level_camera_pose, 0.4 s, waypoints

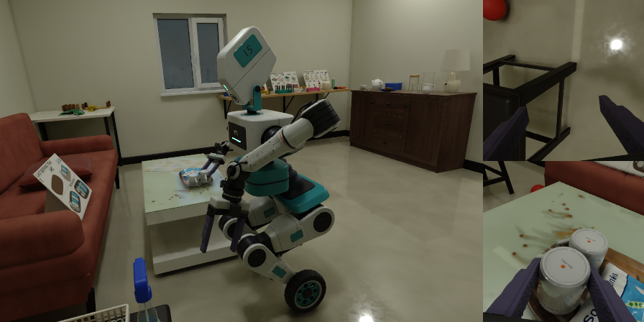R -269 622 1830, -55 55 -63, -76 0 65, 66. L -99 541 847, -29 94 -18, 79 34 50, 102. Base. Camera 685, -1 28 96, 100 5 0
R433655707445555437424500565066 L475635462471594482579534550102 B500500500

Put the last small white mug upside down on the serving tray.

R432659707446554436424501565077
